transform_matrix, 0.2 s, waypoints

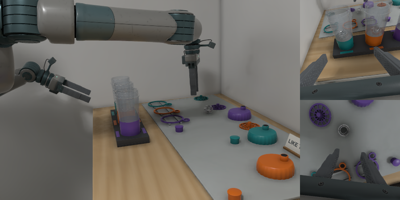R 674 -561 123, -1 -3 -100, -100 -5 1, 58. L 528 -105 132, 43 -75 -50, -87 -50 0, 128. Base. Camera -547 -785 427, 91 32 -26, 32 -95 -7
right matrix: 0.053 -0.999 -0.010 0.674 -0.998 -0.053 -0.029 -0.561 0.028 0.012 -1.000 0.123; gripper: 0.058
left matrix: 0.249 -0.868 0.430 0.528 -0.437 -0.497 -0.750 -0.105 0.864 -0.001 -0.503 0.132; gripper: 0.128
base: 0.000 0.000 0.000

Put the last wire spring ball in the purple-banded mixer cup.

right matrix: 0.054 -0.999 -0.001 0.703 -0.998 -0.054 -0.045 -0.606 0.045 0.003 -0.999 0.095
left matrix: 0.248 -0.868 0.430 0.528 -0.437 -0.496 -0.750 -0.105 0.864 -0.001 -0.503 0.131
